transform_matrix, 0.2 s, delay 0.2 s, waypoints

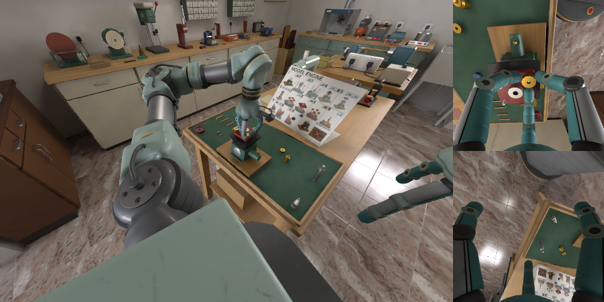R 383 -3 292, 0 0 -100, 0 100 0, 142, tips 0 -82 147, 71 41 147, -71 41 147. L 375 428 174, 0 0 -100, -80 -60 0, 26, tips 0 20 146, 17 -11 146, -19 -10 146. Base. Head 59 45. Camera 68 72 538, 37 61 -70, 85 -52 0
right matrix: -1.000 0.001 -0.004 0.383 0.001 1.000 -0.001 -0.003 0.004 -0.001 -1.000 0.292; gripper: 0.142; thumb: 0.000 -0.082 0.147; index: 0.071 0.041 0.147; middle: -0.071 0.041 0.147
left matrix: 0.595 -0.803 -0.001 0.375 -0.803 -0.595 0.002 0.428 -0.002 0.000 -1.000 0.174; gripper: 0.026; thumb: 0.000 0.020 0.146; index: 0.017 -0.011 0.146; middle: -0.019 -0.010 0.146
base: 0.000 0.000 0.000
head: 1.022 0.779

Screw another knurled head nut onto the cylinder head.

right matrix: -1.000 0.002 -0.002 0.383 0.002 1.000 0.000 -0.003 0.002 0.000 -1.000 0.292
left matrix: 0.990 -0.139 -0.003 0.376 -0.139 -0.990 -0.001 0.427 -0.003 0.001 -1.000 0.177; gripper: 0.028; thumb: 0.000 0.022 0.146; index: 0.019 -0.011 0.147; middle: -0.019 -0.011 0.146
